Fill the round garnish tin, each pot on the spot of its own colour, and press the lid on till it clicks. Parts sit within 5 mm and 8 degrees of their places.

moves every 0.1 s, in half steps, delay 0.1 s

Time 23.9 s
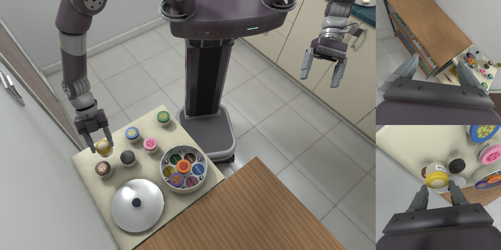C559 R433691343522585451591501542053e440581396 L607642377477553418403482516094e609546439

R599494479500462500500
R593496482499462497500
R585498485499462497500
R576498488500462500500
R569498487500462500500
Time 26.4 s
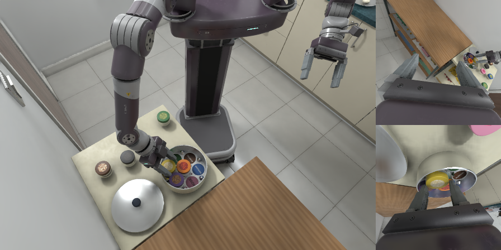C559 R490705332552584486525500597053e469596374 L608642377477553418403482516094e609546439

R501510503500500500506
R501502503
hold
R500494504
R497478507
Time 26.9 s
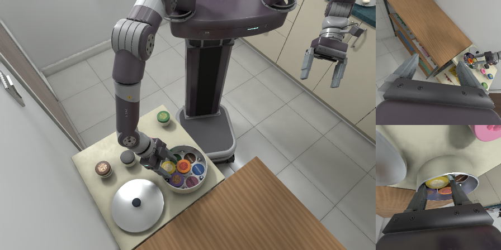C559 R490707332552584487525500597059e469600374 L608643377477553418403482516094e609546439

R494462508500502500500
R490464513500514500500
R487476518500526500504
R483486523500534500500
R480492526500536500500
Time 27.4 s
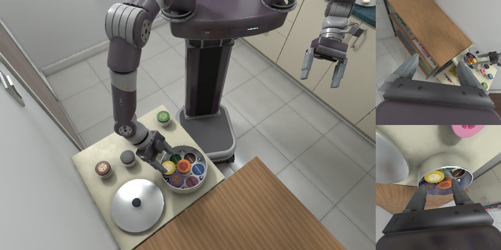C559 R487700335550584479538500593063e468591376 L608643377477553418403482516094e609546439

R476496529500538500500
R475498531500538500504
R475498531500536500500
R476498529500536500500
R480498526500538500500
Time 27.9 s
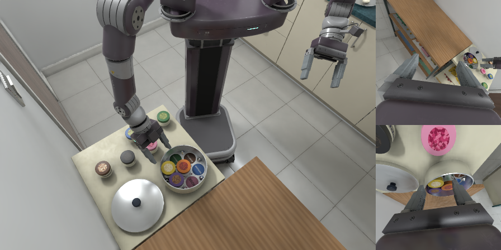C559 R480700343539584462570500572067e463585381 L608642377477553418403482516094e609546439

R481498522500538500500
R483500519500538500500
R483500519500538500500e503496503 Le499500502
R483500519500538500500
R482504520500536500500
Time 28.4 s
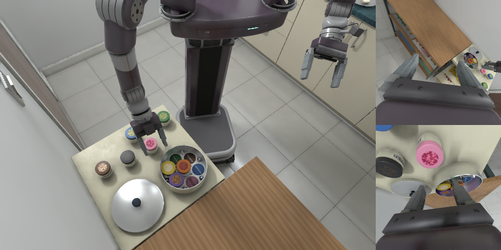C559 R475700347525584452589500546067e463583384 L608642377477553418403482516094e609546439

R480508526499532502500
R478510530499524502500
R477512531500516500500
R481514529
R489510519
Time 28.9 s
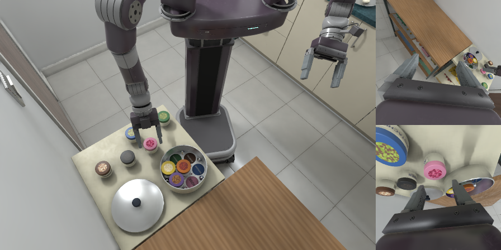C559 R469703354513584448597500524067e462585386 L608643377477553418403482516094e609546439

hold
hold
hold
R503506499500502500500
R504516500
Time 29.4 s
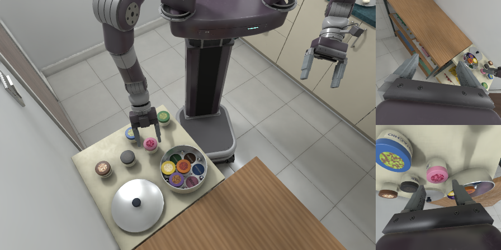C559 R468704355513584448597500524067e460587387 L608643377477553418403482516094e609546439

R504520502
R501518503
hold
hold
hold
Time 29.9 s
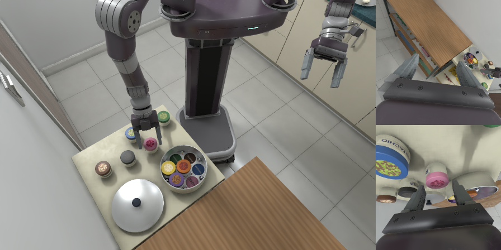C559 R468708355513584448597500524067e460591386 L608643377477553418403482516094e609546439

R501498503500500500460
R501498503500500500460
R501498503500500500460
R501498503500500500490
R501488503500498500490
R502472501500496500490
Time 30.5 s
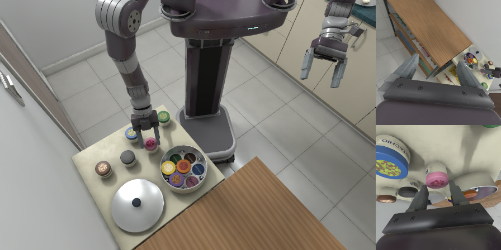C559 R469708355513584448597500524053e460591386 L608643377477553418403482516094e609546439

R507450494500494500500
R516432488500492500500
R531430474500488500500
R549442458500482500500
R563460447500480500500
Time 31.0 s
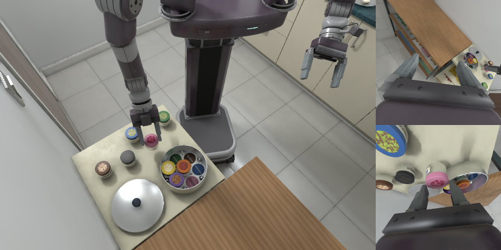C559 R472695352516585449595500530053e464578387 L608642377477553418403482516094e609546439

R571478440500480500500
R572492436498480499500
R574498437498478499500
R573498439498476499500
R573498440498474499500
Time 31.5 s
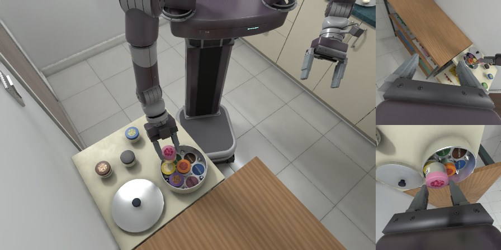C559 R491690336525585453588500547053e479575381 L608643377477553418403482516094e609546439

R569502443498476499500
R560508450500482500500
R547510459500488500500
R533510471
R518506484
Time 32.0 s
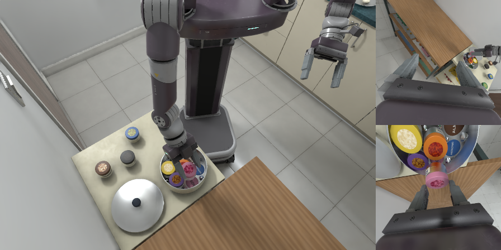C559 R508692322533585459578500563053e490580374 L608643377477553418403482516094e609546439

R507502494
hold
hold
hold
hold
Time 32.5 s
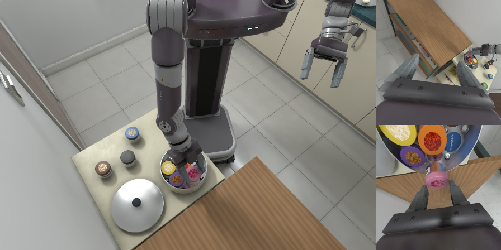C559 R511693320534585459578500563053e491582373 L608643377477553418403482516094e609546440

hold
R498498504
hold
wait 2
R500506504
R500514504
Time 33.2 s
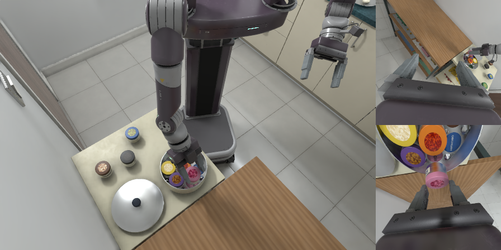C559 R511693320533585459578500563053e491582374 L608643377477553418403482516094e609546439

R500520504
R498522504
R499530502
R499534502
R500532504
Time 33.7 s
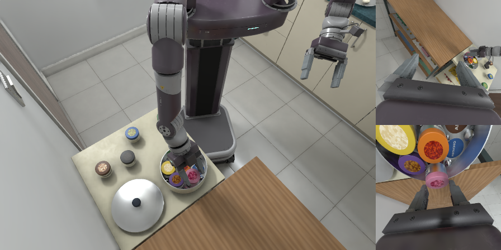C559 R511700320534585459578500563053e491588372 L608643377477553418403482516094e609546439

R500526504
R499520502
R499518502500500500510
R499508502500500500505
hold
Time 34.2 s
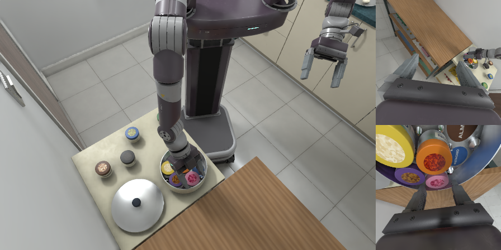C559 R511707320534585459578500563059e491595372 L608643377477553418403482516094e609546440

hold
R501494503
R500480504
R494464513
R484462537500506500503
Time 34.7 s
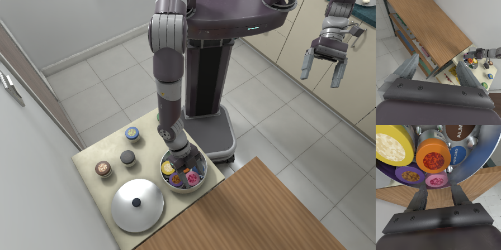C559 R511705321533585459578500563058e491594372 L608643377477553418403482516094e609546439

R474472563500512500505
R466484581502514501500
R462494590502516501507
R458500593502516501500
R458500593502516501500
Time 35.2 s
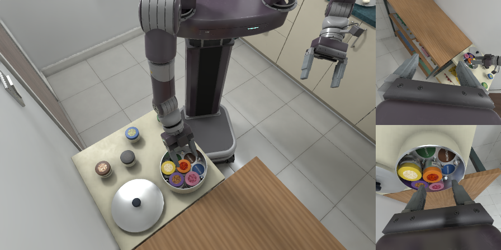C559 R502700339528585456584500554065e487583377 L608643377477553418403482516094e609546439

R459500591502516501500
R461500592502518501500
R460500594503518499500
R459500591502518501500
R459500591502518501500
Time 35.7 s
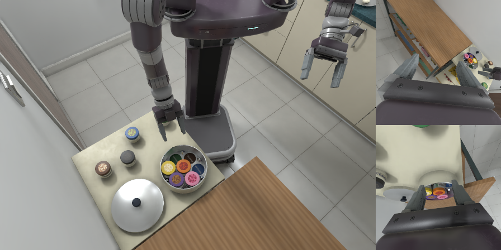C559 R490700363520586453592500540065e477582384 L608643377477553418403482516094e609546439

R462502590502518501500
R465508583500514500500
R471516570500510500500
R478518554502508501500
R485516535
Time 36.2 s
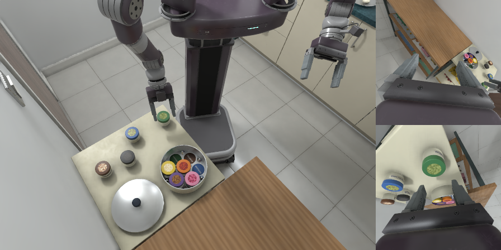C559 R481702384514586451596500528065e462587393 L608642377477553418403482516094e609546439

R493510516
R499502506500500500500
hold
hold
R502510501
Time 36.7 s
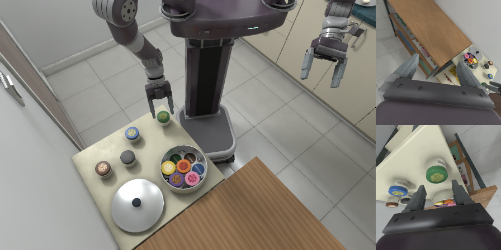C559 R479704388513586451596500527065e457590396 L608643377477553418403482516094e609546439

R502522501
R501524503
R499518502
R501510503
hold
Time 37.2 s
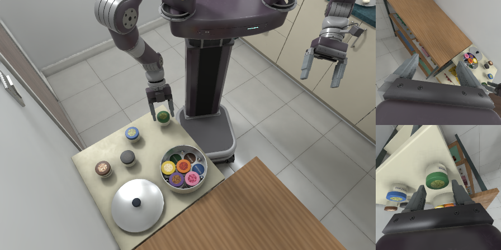C559 R479709387513586452596500527065e457596396 L608642377477553418403482516094e609546439

hold
R499498502500500500460
R499498502500500500460
R500498500500500500460
R502498501500500500490
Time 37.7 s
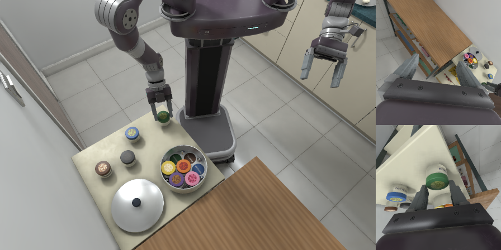C559 R479709388513586452596500527053e457596396 L608642377477553418403482516094e609546439

R502496501500500500490
R502480501500500500490
R501458498
R504438486
R509428469500498500500
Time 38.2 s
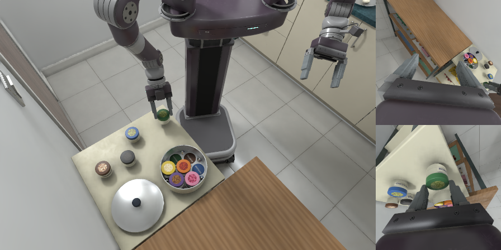C559 R480703387513587452596500526053e458591396 L608642377477553418403482516094e609546439

R518438445500496500500
R524452425500494500500
R528474412
R528490407498496499500
R528496407498496499500
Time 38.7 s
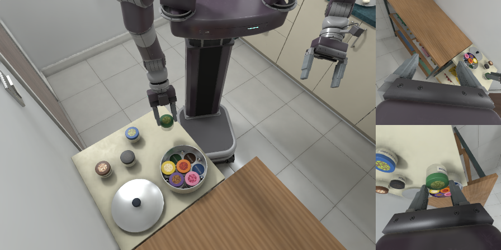C559 R486691369514587453596500529053e472573390 L608643377477553418403482516094e609546439

R526498407498494499500
R525504415
R523508429
R516510448499498502500
R510508467
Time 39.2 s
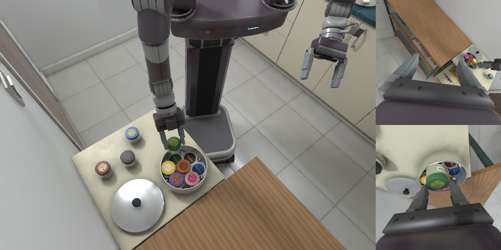C559 R493693346516587453595500533053e483574383 L608643377477553418403482516094e609546439

R503502484
hold
R499498502
hold
hold
